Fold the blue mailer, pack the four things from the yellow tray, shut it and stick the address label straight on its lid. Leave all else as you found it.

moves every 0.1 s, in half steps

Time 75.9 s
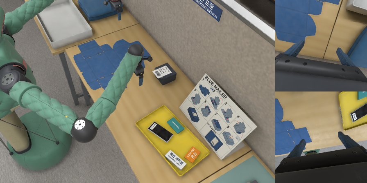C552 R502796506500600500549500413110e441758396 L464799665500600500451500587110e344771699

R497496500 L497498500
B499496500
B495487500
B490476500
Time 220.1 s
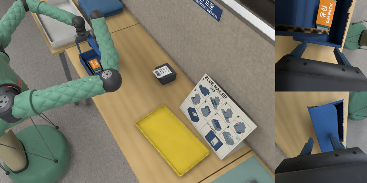C552 R443796581501600501414501448055e469744456 L411833605517594470413501452090e289783677

R470528474
R462536474503502495500
R459542471508502486500
R461542472510502482500e502506490
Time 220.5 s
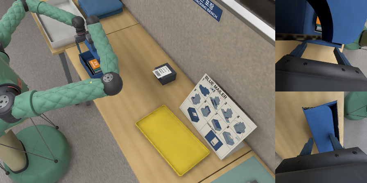C552 R435803575503600501414503450055e470747454 L411834605518594470413501451090e288783677

R464542477510500482500e502502490
R468542480511500481500
R471542482511500481500
R474544484511500481500
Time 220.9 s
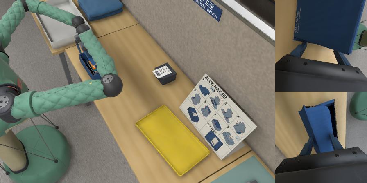C552 R428812571516598509415518451056e470746451 L411834605518594470413501451090e288783677

R480548486510500482500
R484548489510500482500
R485548490510500482500
R489548492511500484500
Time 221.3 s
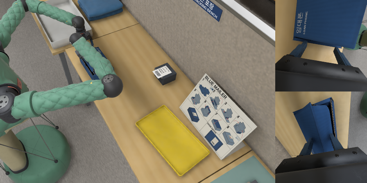C552 R424822569529594516419533452056e470749453 L411834605518594470413501451090e288783677

R484546489508500489524
R474540482501500498500
R472534480495500507500e504520505
R484526489494500513500
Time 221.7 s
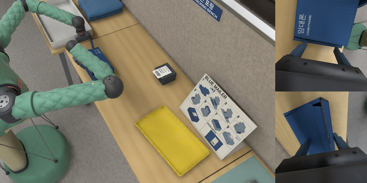C552 R420831566532593518420536453080e471753454 L411834605518594470413501451090e288783677

R492522494491500516500
R498520496491500516500
R500514497494500513500
R500510497
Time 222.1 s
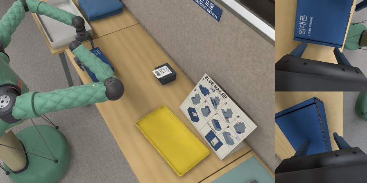C552 R419835566522597513417525451080e471757454 L411834605518594470413501451090e288784677

R498506499498500503500
hold
R498502499
hold
hold
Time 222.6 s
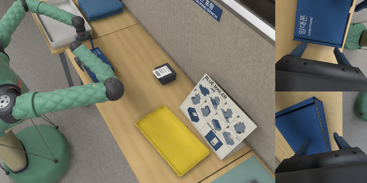C552 R419836566521597512416524451080e471758454 L411834605518594470413501451090e288784677

R496456495 L498498499503500507500
R500412490500500500470 L497490500504500508500
R522404476503500495500e497450459 L497482500507498507500
R549426461507500490500e499460431 L496474499508500506500
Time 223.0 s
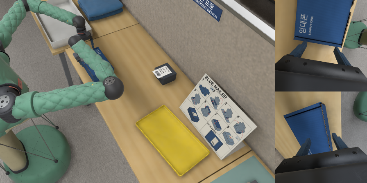C552 R419825565522597512416525451072e471750449 L411833606515595473413499451090e290782677

R574456450509500484500 L498472496508500506500
R592484445511500481500 L497478498507500505500
R600496445511500481500 L499478502507500505500
R600498445512502479500e499514401 L499478502507500505500
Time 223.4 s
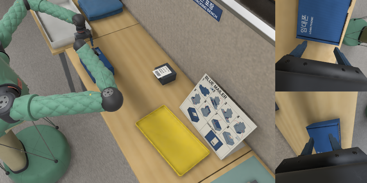C552 R439817553534592520421540454050e471748428 L410827606511597479413499451090e293779677

R597496446512502479500e493512409 L497476500508498506500
R596496443511500478500e492522404 L496476502508498506460
R596496443511500478500e488526409 L496478502508500503460
R598498444512500479500e484526411 L499478502508500503460
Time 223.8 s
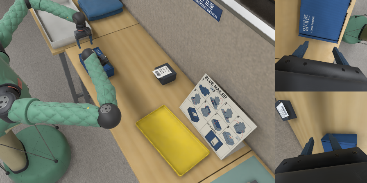C552 R460817542548584527428555458050e469751407 L410823607508598484413499450071e295776676

R600496445512500479500e482530414 L499480504508500506460
R600498448512500479500e481532423 L500482507508500506471
R605500459512502479500e484532440 L500486514507500505500
R607502473513502478500e488530458 L502488518507498505500
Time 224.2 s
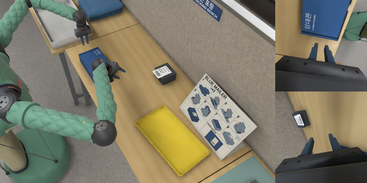C552 R482817531560573534437569464050e464756389 L410820609504599489413498450022e298774676

R609506494513500478500e497530480 L502494521508498503500
R608508510512500479500e505532503 L502498518508500503500
R603510528512500479500e514532529 L502500518507500505500
R599512540512500479500e519532543 L503500520508500506500
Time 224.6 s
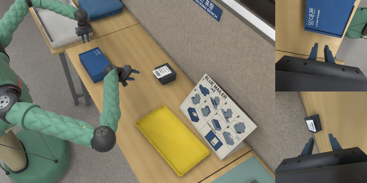C552 R503819532569561539447579470050e464762387 L411819613502600494414499449022e299773676

R599514547510500482500e523530555 L502500521509500504500
R589510543506500487500e521524554 L502502518508500503500
R555504529e515514542
Le511500498
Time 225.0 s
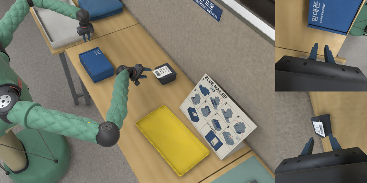C552 R523822540575551542456586474050e467766395 L412820617499600499414498449022e301772676

hold
hold
R497500500
L500498500
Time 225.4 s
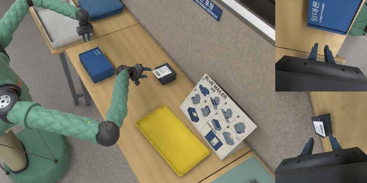C552 R524822541575551542456586474050e467765395 L412820617499600499414499449022e300771676

R500500503
L500496500
hold
R498496499
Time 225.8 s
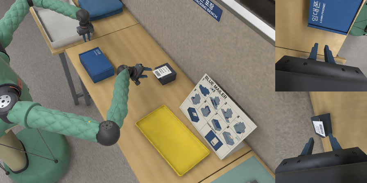C552 R524823541575551542456586474050e467766396 L412820617499600499414499449022e300771676

hold
hold
R528516515
R554532531
R557536533
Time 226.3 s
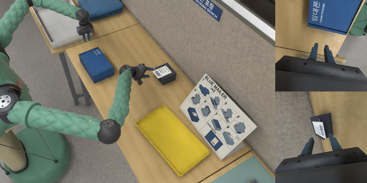C552 R530826545575551542456586474050e469768400 L412820617499600499414499449022e300771676

R546528528
R533520516
R517508507
R506502502
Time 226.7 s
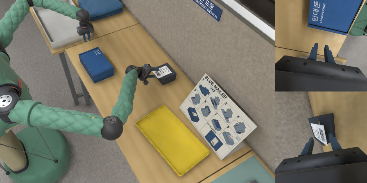C552 R538832549575551542456586474050e470771406 L412820617499600499414499449022e300771676

hold
R500498500
R501498498501500498480
Re502500514
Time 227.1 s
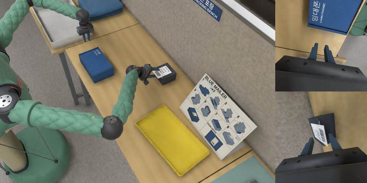C552 R538832550575551542456586475050e470771406 L412820617499600499414499449022e300771676

hold
hold
hold
hold
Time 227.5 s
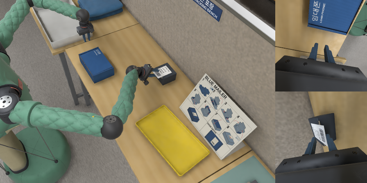C552 R538832549575550542456586475030e470770406 L412820617499600499414499449022e300772676

R498496499500500500470
hold
hold
hold
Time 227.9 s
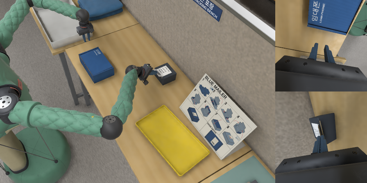C552 R538831549575550542457587475000e470770406 L412820617499600499414499449022e301772676

hold
R498498499
R495490497
R490476493
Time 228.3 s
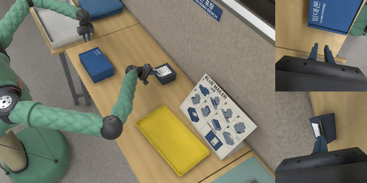C552 R538831549575550542457587475000e470770406 L412820617499600499414499449022e301772676

R484462491
R481450489
R481446489
R478442487e497476493
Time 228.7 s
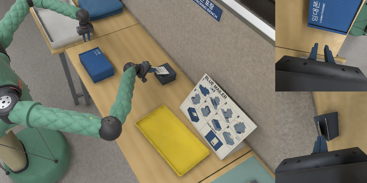C552 R534821547575550542457586475000e469766402 L412820617499600499414499449022e300772676

R476442486e496470492
R479442488
R484454491
R492468494
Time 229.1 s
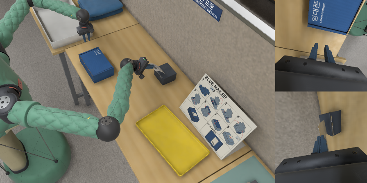C552 R530810545575550542456586475000e468760398 L412820617499600499414499449022e300772676

R495490497
R498498499
hold
hold
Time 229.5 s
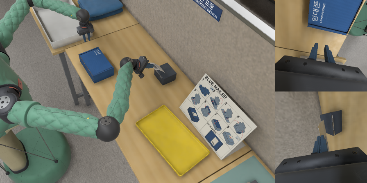C552 R530809545575551542456586475000e467760398 L412820617499600499414499449022e301772676

hold
R497496498
R496494495
hold
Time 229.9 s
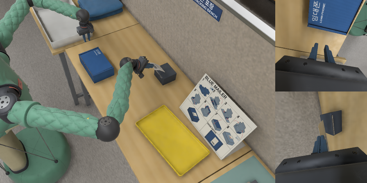C552 R530809544575550542456586475000e467760398 L412820617499600499414499449022e300772676

hold
hold
R456496479
R414494459e489502463
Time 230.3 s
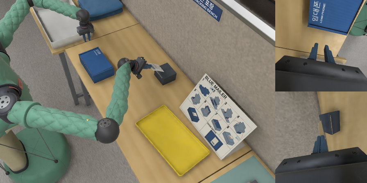C552 R527809543575551542456586475000e467760396 L412820617499600499414499449022e301772676

R396492446e485500452
R396490449e485502455
R395496455499498502500e486506461
R394496467e491504479
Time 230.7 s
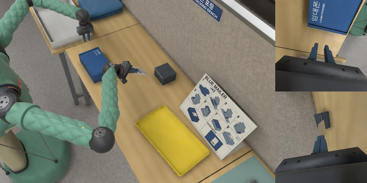C552 R502808532575551543456586474000e463760384 L412820617499600499414499449022e300771676

R391496482e498502499
R385496500e509500519
R389494522500498500500e518494547
R394496540e527494573
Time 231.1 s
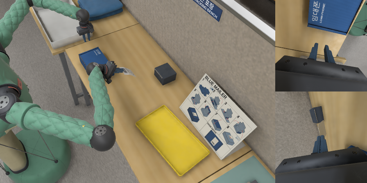C552 R478807533574551544457586474000e463759386 L412820617499600499414499449022e301771676

R400498552e531492595
R403498559e532490608
R402496563500498500500e529494616
R402496563e525496620
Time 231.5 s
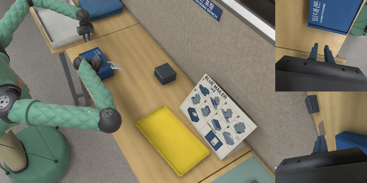C552 R457807546574551544457586473000e469756407 L412820617499600499414499449022e301771676

R406496561e519496626
R404496560e514498630
R407500559e508500628 L500498497
R409504563
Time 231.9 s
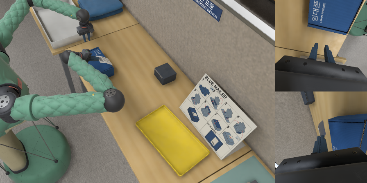C552 R440807558574551544457586473000e472754434 L412820617499600499414499449022e301771676

R421516571
R438528571
R463522545
hold
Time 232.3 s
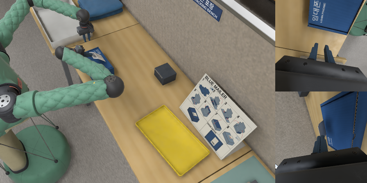C552 R427812572574551544457586473000e471758459 L412820618499600499414499449022e301771675

hold
R499496494
hold
hold
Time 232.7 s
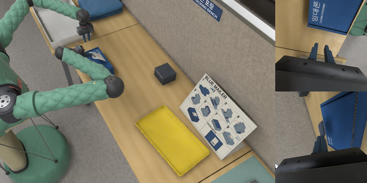C552 R426812572574551544457586473000e471758459 L412820617499600499414499449022e301771675

R500498500
R501498498
hold
hold
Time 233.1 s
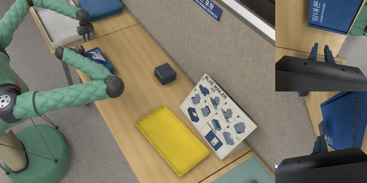C552 R427812572574551544457586473000e471758459 L412820617499600499414499449022e301771676

hold
hold
R498510499 L518496471
R500520497 L538498446
R501524496e502514501 L546498435
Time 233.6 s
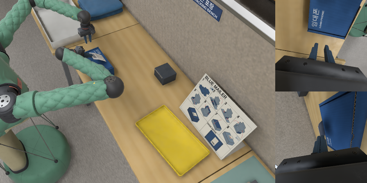C552 R427814572574551544457586473000e471760459 L416820612499600499414499449022e308771674

R501522496 L545498436e578498479
R492522494 L545496436
R486520492e499494512 L545494436
R484522491e495472518 L543498435
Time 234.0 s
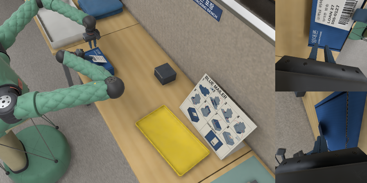C552 R426819571574551544457586473000e471760461 L425820600499600499414498449022e323770670

R485524490e497486515 L543500435
R485530490e498510513 L542506437
R490532490e498502513 L540514436
R493530493e493490517 L533530440
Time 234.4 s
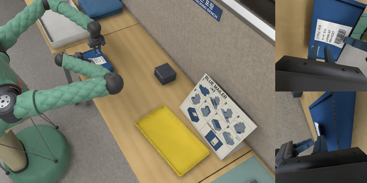C552 R423827570574551544457586473000e469758465 L435822586498600499414498449022e337770664

R493520495e495486514 L522538447
R495510497e498496506 L510528468
R497500498
hold
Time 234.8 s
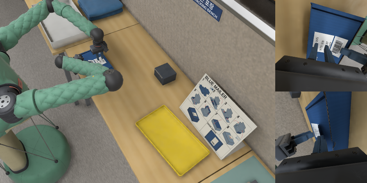C552 R422830569574551544457586474000e469755468 L438828579499600499414498449022e344773661

hold
hold
hold
L499496494
hold
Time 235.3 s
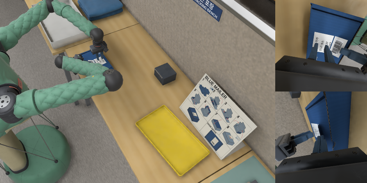C552 R422830569574551544457586474000e469756468 L438828578499600499414499449022e344773661

hold
hold
L500514497
L500530497
R503492500 L500532497
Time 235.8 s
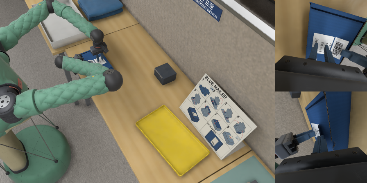C552 R422830569574551544457586474000e469756468 L438831578499600499414499449022e344775661

R504486501500498500514 L500520497
R504488501 L498510496
hold
hold
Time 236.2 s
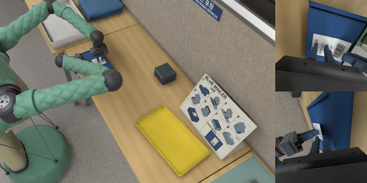C552 R423828570574551545457586473014e469754467 L438833578500600500414499449022e344776661

R497498498
R485498490
R473496483e500502507
R466490479e489476519
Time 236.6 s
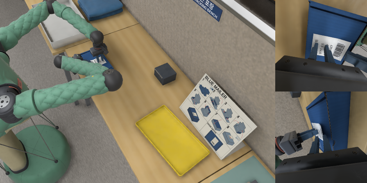C552 R421828569574551545457586473014e468755468 L438833578500600500414500449022e344775661

R472482473499500502500e488450511
R497478456492502511500e501454457
R524474434488502521500e517466392 L500508497
R542474422486500527500e519476352 L498494496
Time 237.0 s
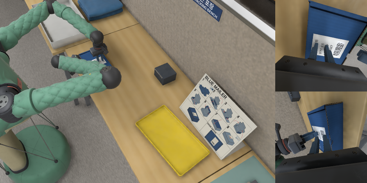C552 R419824559570558542450581469014e468745459 L438833578500600500414500449022e344776661

R544470423483500527540e513478350 L493478493
R545468426483500527540e503480350 L471470482
R542464429483500527540e496480353 L449474469
R545464432483500527540e487488362 L438492464
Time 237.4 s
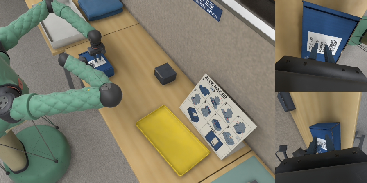C552 R429818544556576534436565460038e469739428 L433829575499600499414499449022e342774662

R549462437483500527532e484492374 L444506465
R551464438483500527500e480498386 L466518479
R553462439483500527500e478502396 L487524491
R553462439484500526500e476504410 L497522498
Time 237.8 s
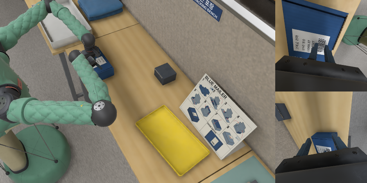C552 R440811530539589524424546453070e464737402 L425833570499600500414499449022e341775663

R546464445486500524500 L497512500
R530474465490502515500 L497506500
hold
hold
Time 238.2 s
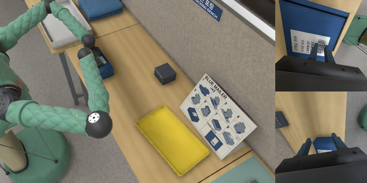C552 R447806522529594518420534451070e461737392 L425833570499600500414499449022e340776663

R496500502500500500500
L497500500
L496462502
R497496500 L493420507499500502540
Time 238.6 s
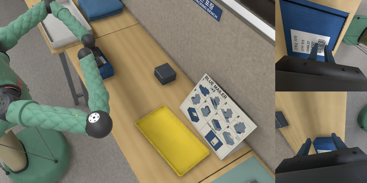C552 R447806522528594518419533451070e461738391 L425831570499600500414499449022e340775663

L477408530500500500540
L461426556500500500540
L450446578500500500535
L447462585
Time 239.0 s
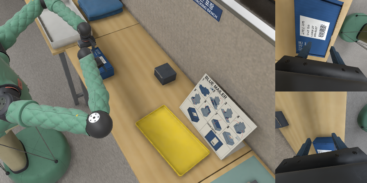C552 R447806522529594518420534451070e461737391 L419815580499600500414499449073e329768668

L446468591e404492533
L447470590
L445468589
L443468587
